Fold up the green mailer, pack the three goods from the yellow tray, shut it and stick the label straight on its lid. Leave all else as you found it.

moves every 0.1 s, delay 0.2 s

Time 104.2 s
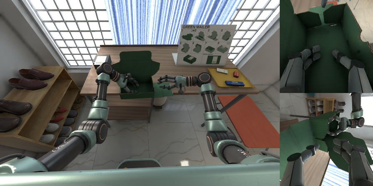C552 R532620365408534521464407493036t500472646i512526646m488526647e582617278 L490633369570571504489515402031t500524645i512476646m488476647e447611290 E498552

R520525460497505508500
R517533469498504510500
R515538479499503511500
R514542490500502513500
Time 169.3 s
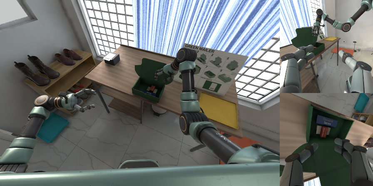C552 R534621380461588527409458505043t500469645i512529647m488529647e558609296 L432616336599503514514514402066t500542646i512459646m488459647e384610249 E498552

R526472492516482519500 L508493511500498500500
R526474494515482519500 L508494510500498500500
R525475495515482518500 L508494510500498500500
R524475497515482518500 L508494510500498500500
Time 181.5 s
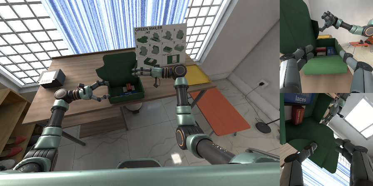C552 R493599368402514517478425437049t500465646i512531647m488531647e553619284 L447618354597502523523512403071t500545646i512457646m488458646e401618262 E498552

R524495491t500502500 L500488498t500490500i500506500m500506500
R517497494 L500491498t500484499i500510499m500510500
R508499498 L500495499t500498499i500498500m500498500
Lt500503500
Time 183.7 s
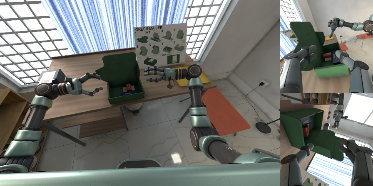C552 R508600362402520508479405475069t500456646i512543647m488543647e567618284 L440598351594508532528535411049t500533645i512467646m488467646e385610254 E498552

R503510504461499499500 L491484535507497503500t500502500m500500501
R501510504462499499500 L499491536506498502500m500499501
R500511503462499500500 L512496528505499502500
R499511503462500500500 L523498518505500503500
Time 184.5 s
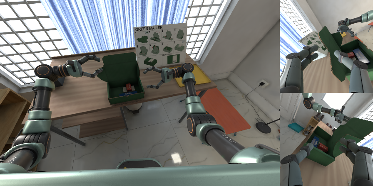C552 R508609366402514484479440577069t500456646i512543647m488543647e563609296 L442587373591509540528557423043t500530645i512471646m488471647e396609274 E498552

R490512501477499499500 L508499500502500501500
R491512499486500500500
R494512498493501500500
R497512498 L500499499
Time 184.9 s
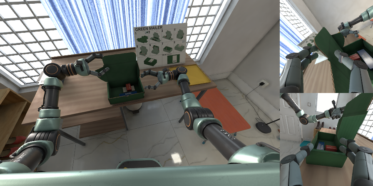C552 R504614367403505477477480595069t500456646i512543647m488543647e559604300 L449587375591509540526563427043t500530645i512471646m488471647e401611277 E498552

R500511498
R500511499
R501513499
R501515500
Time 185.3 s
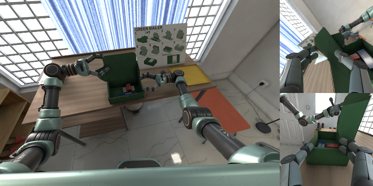C552 R503618367403502478478487597069t500457646i512543647m488543647e558604301 L449587375591509540526563427043t500530645i512471646m488471647e401611277 E498552

Rt500498500
R501515499502500498500
hold
Rm500499500
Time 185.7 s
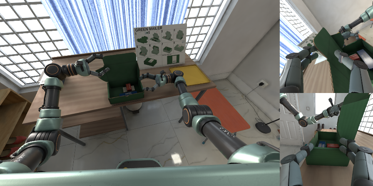C552 R502619368403501477477488597069t500457646i512543647m488543646e558602304 L449587375591509540526563427043t500530645i512471646m488471647e402611279 E498552

hold
hold
Rt500498500 L500500502
L500500503
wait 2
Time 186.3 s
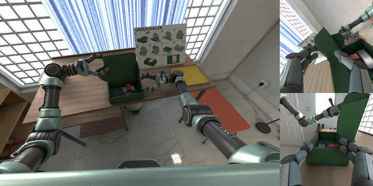C552 R502619368403501477477488597070t500456646i512543647m488543646e558602304 L449587376591509540526563427043t500530645i512471646m488471647e402611279 E498552

hold
Rt500498499m500500501 L502501503506500501500t500502501i500498500m500498500
L503501504512499502500
L505501504521498505500
Rt500498500 L506501503528497508500
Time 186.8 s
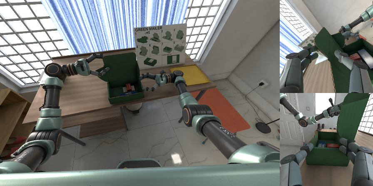C552 R502619368403501477477488597070t500456645i512543647m488543646e558602304 L449587376591508541526566429044t500531645i512470646m488470647e402611279 E498552

L506501498532496512500
L504501493534494515500
L502502490533492517500
L500505489532491518500
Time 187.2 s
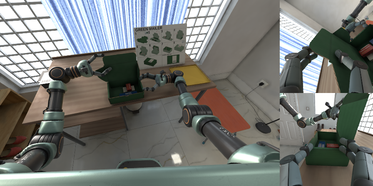C552 R502619368403501478478488597070t500456645i512543647m488543647e558602304 L451587377589501546519590461047t500532646i512469646m488469647e404614276 E498552

L498508490529488520500t500500499
Rt500498501 L497510492525485521500t500500499
L497512493520483522500i500502501
L497513494516481523500t500503500i500502500
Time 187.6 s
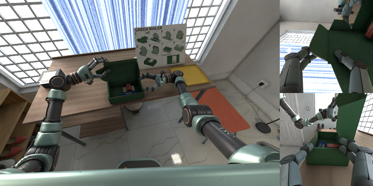C552 R502619368403501478478488597070t500456645i512543647m488543647e558602304 L451589372582499558497600506046t500531646i512468646m488469647e401618264 E498552

Rt500497500 L497513496513481522500t500505501i500504500
Rm500499500 L497513499511482520500
Rt500496500 L497511501507486515500t500506502i500507500
L498509502504490511500t500506502i500507499
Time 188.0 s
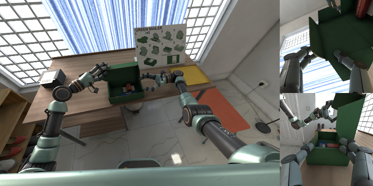C552 R503619368403501477477488597069t500457646i512543647m488544647e558602305 L450593368563505577463590525045t500529644i512465647m488469647e402622252 E498552

L499506503500498503500t500506502i500508499
L500502505496505495500t500507501
L501498507493512488500t500507501i500507499
Rt500495499m500499499 L502494509490517482500
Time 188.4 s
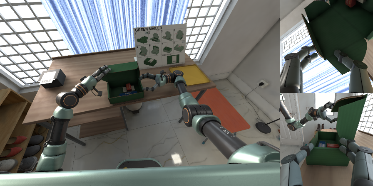C552 R502619368403501477477488597069t500457646i512543647m488543647e558602305 L449594368552507585448582525046t500530645i512467647m488469647e408625248 E498552

L503492511486519479500i500507498
Rm500499500 L502490512483520478500
Rt500496500 L499490511481517479500t500501500
L494491508480514481500t500497499i500503500m500502500
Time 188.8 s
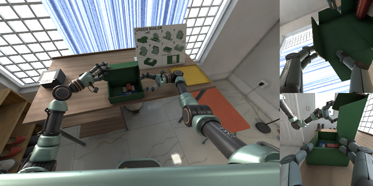C552 R502619368403501478478488597070t500456645i512543647m488543646e558602304 L450592370570503571474594521050t500536646i512469647m488469647e401621256 E498552

Rm500500501 L483492502483509486500t500492498i500503500m500505499
L472494497487505492500t500489498i500503500m500507499
L464497492493503496500t500499500i500495501m500498500
Rm500501501 L460499490497501499500
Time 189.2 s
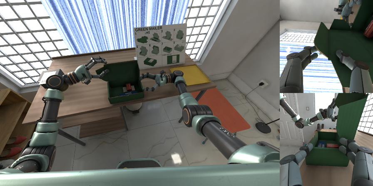C552 R502619368403501478478488597070t500455645i512543647m488542646e558602304 L447587372584499555503600497045t500533645i512473646m488471647e397615265 E498552

Rt500497500 L461503491502500503500
L465505494508501507500i500498500
L476511498516502514500
L487516501522503520500
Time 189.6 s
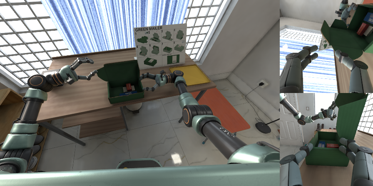C552 R502619368402501478478488597070t500456645i512543647m488542647e558602304 L431587368585501553504600491045t500532645i512469647m488470647e383607260 E498552

L496519503527504524500
L502520504530505526500
L507520506531505526500
Rm500501500 L510519506529505524500
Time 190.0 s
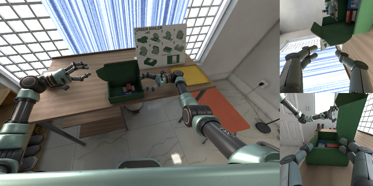C552 R502619368402501478478488597070t500456645i512543647m488543647e558603304 L424593367586507551479595522046t500532645i512469647m488469647e381604260 E498552

Rt500497501 L510514505521504518500
L507509504514503512500
L504504503507502507500
Rt500497500m500501501
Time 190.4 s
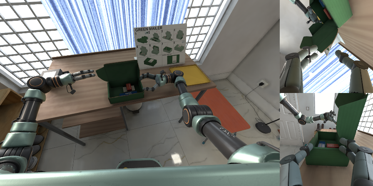C552 R502619368402501478478488597070t500456645i512543647m488543646e558603304 L427600369586516549454567558047t500532645i512469647m488469647e385607263 E498552

L501500501500500500500
hold
hold
Rm500501500 L504500502
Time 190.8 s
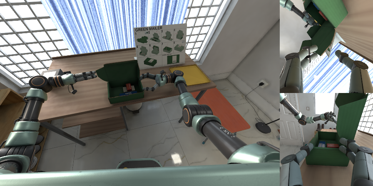C552 R502619368403501477477488597070t500456646i512543647m488543647e558602304 L428601369585517549451560563047t500532645i512469647m488469647e386608264 E498552

Rt500497499 L509500503
L515501503
L518502500
L516502493499500500500
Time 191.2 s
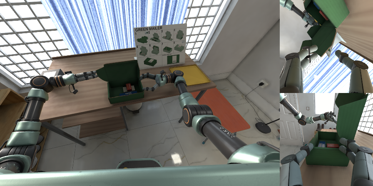C552 R502619368403501478478488597070t500456646i512543647m488543647e558602304 L430601369585517549452561563047t500532645i512469647m488469647e387608264 E498552

L512501486498500499500
L510501480498499498500
Rm500502501 L512500477498498497500
L518498479497498497500
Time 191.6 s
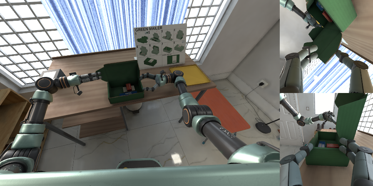C552 R502619368402501478478488597070t500456645i512543647m488543646e558603304 L436602366585517549452562562047t500533645i512469647m488469647e388611261 E498552

L523496485497498497500t500498500
L526496492497498497500t500497500
L528497498497498497500
L527497505497498498500t500496500
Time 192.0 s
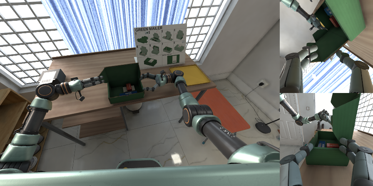C552 R503619368403501478478488597070t500456645i512543647m488543647e558602304 L443601358584516551452566558049t500535646i512469647m488469647e386611252 E498552

Rt500497501m500501500 L526496511497498497500
L522498518497498497500t500496500
L519499522497498497500t500496500
L514500524497498498500
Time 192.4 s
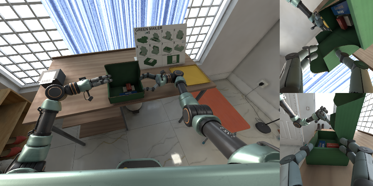C552 R503619368403501478478488597070t500456645i512543647m488543647e558602304 L453599359583515554453570554048t500533646i512469647m488469647e396618254 E498552

L510501525498498498500t500499500
L506501520498499498500
L503501514t500502500
L500501507t500503500
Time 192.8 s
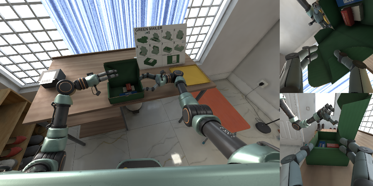C552 R502619368403501477477488597070t500456646i512543647m488543647e558602304 L460599368582514556454574550043t500529646i512469647m488469647e409622263 E498552

L500501503
Rt500496499 Lt500504500
Lt500504500
L499502501t500504500
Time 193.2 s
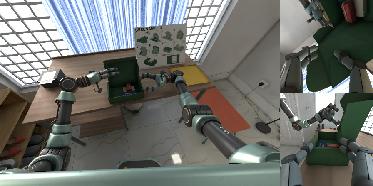C552 R502619368403501477477488597070t500456646i512543647m488543647e558602304 L460599371582514556454574549044t500530645i512469647m488469647e411622266 E498552

Rm500501500 L497502495499499500500t500504500
L494501488t500504501
L488499477500499500500
Rm500501500 L483498467
L480497463500499500500
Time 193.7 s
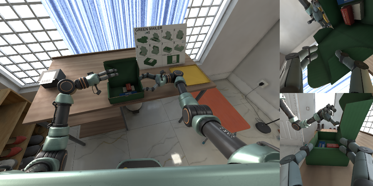C552 R502619368403501478478488597070t500456645i512543647m488543647e558602304 L458599367581514556454575548048t500533645i512469647m488469647e408622263 E498552

L479495465499499499500t500499500
L482489474494498497500t500498500
Rt500496501 L488483485489496494500
L501479498484494492500
